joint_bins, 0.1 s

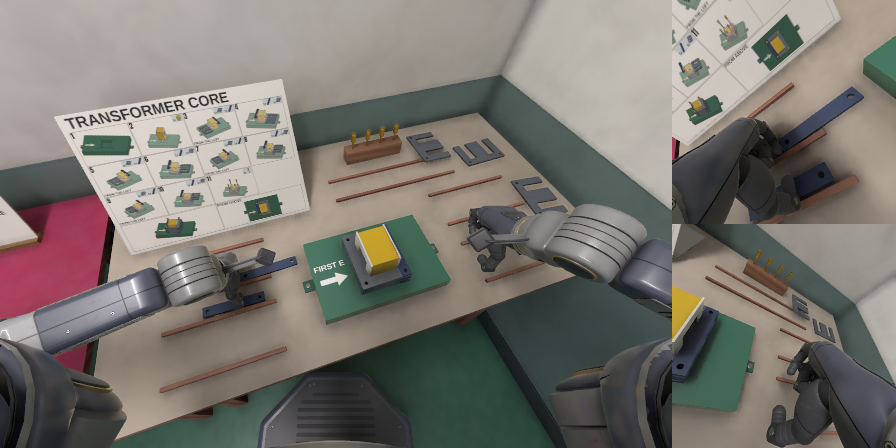R joints 89 85 -101 133 50 -60 54, 381 -271 114, 0 0 -100, 100 0 0, 28, tips 16 17 107, 16 76 108, 6 44 74, -10 40 66, -21 40 59. L joints 73 62 -118 127 27 -84 83, 339 210 3, -20 -7 -98, -92 -33 21, 18, tips 17 -24 106, 17 -70 108, 6 -44 74, -10 -40 67, -21 -39 59. Torso joints 522. Base. Head 0 55. Camera 104 0 593, 57 0 -82, 0 -100 0

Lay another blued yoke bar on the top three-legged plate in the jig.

128 128 128 128 128 128 128 72 128 128 128 128 128 128 128 128 128 128 128 128 128 128 128 124 125 130 127 127 125 130 48 128 128 128 128 128 128 128 128 128 128 128 128 128 128 128 128 128 128 128 128 128
